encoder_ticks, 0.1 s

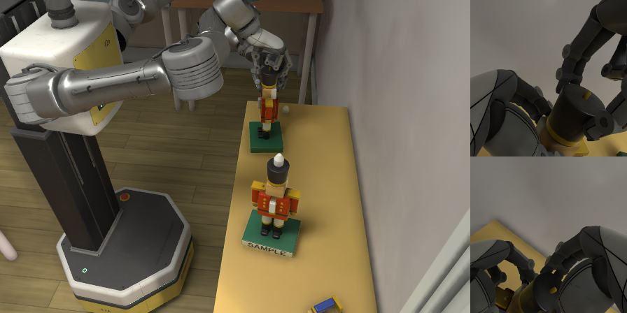R joints 105 23 -81 107 67 -83 101, 569 173 274, -1 1 -100, 99 15 -1, 43, tips 14 22 134, 25 80 135, 7 81 135, -11 46 60. L joints 52 85 -55 124 -129 25 -69, 571 182 212, 20 -81 -55, -97 -23 0, 37, tips 14 -24 134, 26 -77 135, 8 -77 135, -11 -46 60. Torso joints 639. Base. Camera 689 -834 899, -16 70 -70, 98 21 -1
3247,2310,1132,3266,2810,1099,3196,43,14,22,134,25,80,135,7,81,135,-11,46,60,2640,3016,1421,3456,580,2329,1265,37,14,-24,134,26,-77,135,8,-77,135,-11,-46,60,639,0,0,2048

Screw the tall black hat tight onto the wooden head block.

3283,2238,1130,3189,2889,943,3421,28,14,27,133,25,77,135,7,78,135,-11,46,60,2639,3015,1422,3456,579,2330,1266,22,16,-64,119,24,-57,130,6,-59,129,-11,-46,60,639,0,0,2048
